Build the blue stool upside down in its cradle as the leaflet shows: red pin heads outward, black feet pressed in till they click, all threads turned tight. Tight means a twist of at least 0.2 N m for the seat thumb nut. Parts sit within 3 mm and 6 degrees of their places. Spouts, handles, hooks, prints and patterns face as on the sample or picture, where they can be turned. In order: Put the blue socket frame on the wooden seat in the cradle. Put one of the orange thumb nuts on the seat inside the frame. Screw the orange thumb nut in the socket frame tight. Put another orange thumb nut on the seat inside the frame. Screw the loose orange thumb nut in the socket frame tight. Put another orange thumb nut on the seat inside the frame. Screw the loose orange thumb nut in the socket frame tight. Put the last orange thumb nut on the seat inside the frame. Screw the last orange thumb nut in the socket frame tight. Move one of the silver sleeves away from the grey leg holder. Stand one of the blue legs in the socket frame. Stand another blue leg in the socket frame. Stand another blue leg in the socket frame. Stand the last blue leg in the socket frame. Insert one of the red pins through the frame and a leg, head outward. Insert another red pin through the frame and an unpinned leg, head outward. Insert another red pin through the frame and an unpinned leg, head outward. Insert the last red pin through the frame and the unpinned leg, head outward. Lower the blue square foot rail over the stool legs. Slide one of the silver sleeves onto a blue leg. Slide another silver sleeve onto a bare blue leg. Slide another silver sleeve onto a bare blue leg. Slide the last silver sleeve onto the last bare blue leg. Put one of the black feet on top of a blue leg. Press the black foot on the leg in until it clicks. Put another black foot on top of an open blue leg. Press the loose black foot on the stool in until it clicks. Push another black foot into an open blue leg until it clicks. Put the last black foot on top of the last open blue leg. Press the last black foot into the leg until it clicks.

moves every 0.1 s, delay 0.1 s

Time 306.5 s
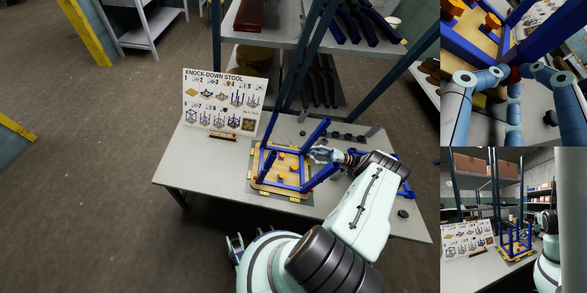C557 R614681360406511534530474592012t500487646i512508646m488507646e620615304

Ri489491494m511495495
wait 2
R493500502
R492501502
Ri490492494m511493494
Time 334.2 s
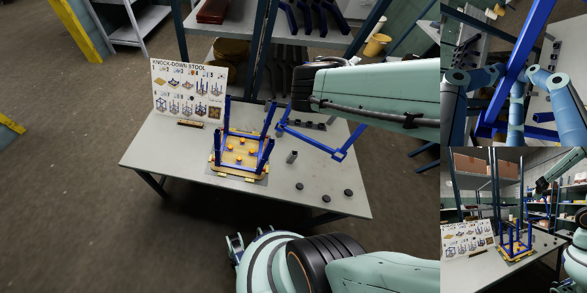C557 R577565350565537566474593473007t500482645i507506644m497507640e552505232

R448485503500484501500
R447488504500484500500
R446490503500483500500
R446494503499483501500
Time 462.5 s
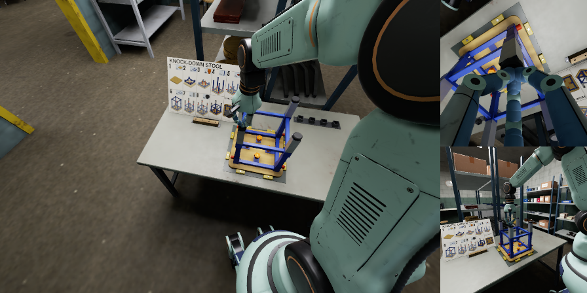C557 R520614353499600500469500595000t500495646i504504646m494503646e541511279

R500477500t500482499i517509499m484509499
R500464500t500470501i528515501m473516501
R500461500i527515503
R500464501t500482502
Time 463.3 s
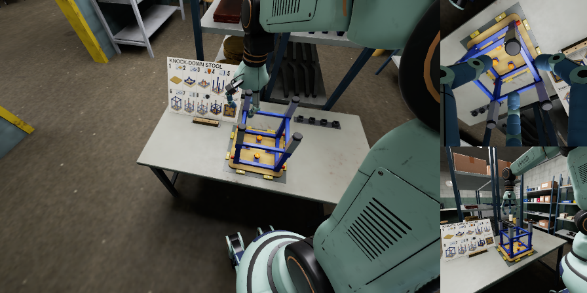C557 R520592353499600500469500595059t500463647i533519647m467519647e543508272

hold
hold
hold
hold
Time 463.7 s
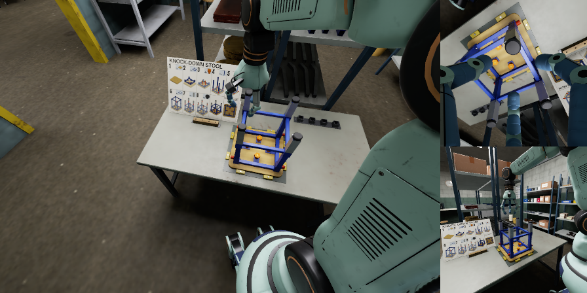C557 R520592353500600500469500595059t500463647i533519647m467519647e543508272

hold
hold
hold
hold
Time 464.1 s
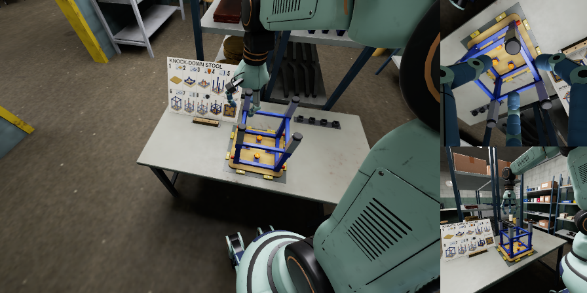C557 R520592353500600500469500595059t500463647i533519647m467519647e543508272

done
